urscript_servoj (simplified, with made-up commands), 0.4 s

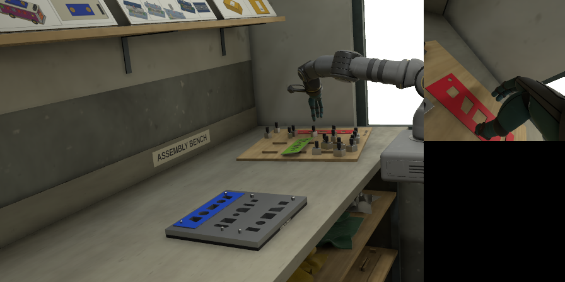R joints 1 77 -71 56 44 52 42, 543 -374 76, -1 -1 -100, 7 -100 1, 56, tips 13 5 104, 17 74 106, 3 73 105. Torso joints 526. Base. Camera -128 1473 433, 52 -83 -21, -85 -51 -10
servoj([0.0220, 1.3467, -1.2357, 0.9838, 0.7656, 0.8998, 0.7317])
rq_move(78)
set_thumb([0.013, 0.005, 0.104])
set_index([0.017, 0.074, 0.106])
set_middle([0.003, 0.073, 0.105])
set_torso([0.526])
set_base([0.000, 0.000, 0.0000])

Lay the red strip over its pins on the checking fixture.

servoj([0.0372, 1.3648, -1.2250, 0.9712, 0.7721, 0.8807, 0.7338])
rq_move(53)
set_thumb([0.013, 0.001, 0.104])
set_index([0.017, 0.078, 0.106])
set_middle([0.003, 0.078, 0.105])
